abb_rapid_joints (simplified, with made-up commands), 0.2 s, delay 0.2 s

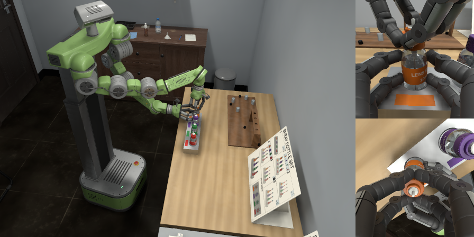R joints -31 71 -2 40 53 -139 -160, 619 130 117, 0 0 -100, -42 -91 0, 0, tips 19 -7 145, 18 7 144, -18 6 143, -18 -8 145. L joints -24 -47 85 45 -81 -41 -165, 610 126 70, 98 20 -9, 20 -98 -1, 28, tips 19 21 146, 18 -23 146, -18 -22 146, -18 23 146. Torso joints 656. Base. Camera 950 -1288 1254, -23 73 -65, 95 32 2
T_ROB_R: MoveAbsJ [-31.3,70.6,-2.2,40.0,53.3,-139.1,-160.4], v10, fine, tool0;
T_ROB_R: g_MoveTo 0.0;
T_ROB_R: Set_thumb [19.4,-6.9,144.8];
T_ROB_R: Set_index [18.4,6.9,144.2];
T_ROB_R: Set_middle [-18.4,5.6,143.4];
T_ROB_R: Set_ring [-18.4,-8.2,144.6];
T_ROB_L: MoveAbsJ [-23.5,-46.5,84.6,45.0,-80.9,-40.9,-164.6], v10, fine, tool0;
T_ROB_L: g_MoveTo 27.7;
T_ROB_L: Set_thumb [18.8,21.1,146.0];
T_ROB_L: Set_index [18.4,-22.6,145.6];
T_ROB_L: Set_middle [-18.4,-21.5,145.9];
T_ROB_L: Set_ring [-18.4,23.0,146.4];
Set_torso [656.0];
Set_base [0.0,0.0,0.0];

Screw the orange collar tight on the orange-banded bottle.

T_ROB_R: MoveAbsJ [-31.3,68.1,4.4,34.9,52.1,-137.3,-112.6], v150, fine, tool0;
T_ROB_R: Set_thumb [18.3,3.3,141.0];
T_ROB_R: Set_index [18.4,-7.1,138.2];
T_ROB_R: Set_middle [-18.4,-5.2,138.6];
T_ROB_R: Set_ring [-18.4,5.8,138.6];
T_ROB_L: MoveAbsJ [-23.5,-46.4,84.5,44.9,-80.8,-40.8,-164.5], v10, fine, tool0;
T_ROB_L: g_MoveTo 12.8;
T_ROB_L: Set_thumb [18.4,6.6,140.7];
T_ROB_L: Set_index [19.4,3.6,135.0];
T_ROB_L: Set_middle [-17.4,3.2,136.0];
T_ROB_L: Set_ring [-17.4,-2.6,135.8];
Set_base [0.0,0.1,0.0];
